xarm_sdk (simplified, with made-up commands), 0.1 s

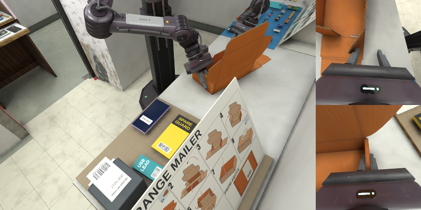R 508 -24 30, 64 10 -76, 15 -99 0, 9. L 358 226 24, 7 -48 -87, -99 -16 0, 54. Base. Camera 995 -383 627, -62 17 -77, 39 92 -11
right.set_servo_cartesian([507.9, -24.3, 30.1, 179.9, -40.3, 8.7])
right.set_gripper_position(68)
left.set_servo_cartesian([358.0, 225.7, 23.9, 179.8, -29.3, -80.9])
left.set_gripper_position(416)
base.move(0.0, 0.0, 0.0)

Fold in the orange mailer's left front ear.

right.set_servo_cartesian([507.7, -24.4, 26.4, 179.9, -40.1, 9.0])
right.set_gripper_position(32)
left.set_servo_cartesian([381.6, 201.9, 23.9, 179.9, -23.8, -81.0])
left.set_gripper_position(417)
base.move(0.1, 0.0, 0.0)
